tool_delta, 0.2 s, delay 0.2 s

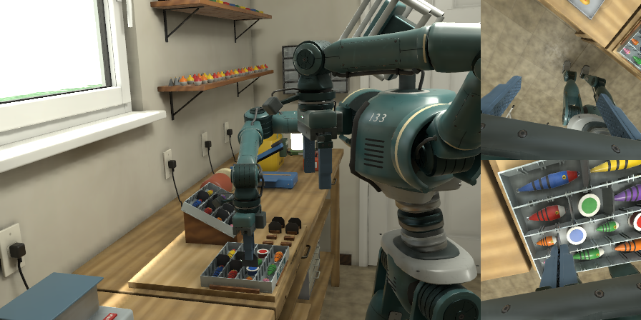R -1 511 1175, 1 100 0, 28 0 96, 1. L 130 228 874, 0 100 0, -8 0 100, 110. Base. Camera 603, -1 22 98, 100 5 0

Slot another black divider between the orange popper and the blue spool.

R500500502500500500499 L500500500 B500500500
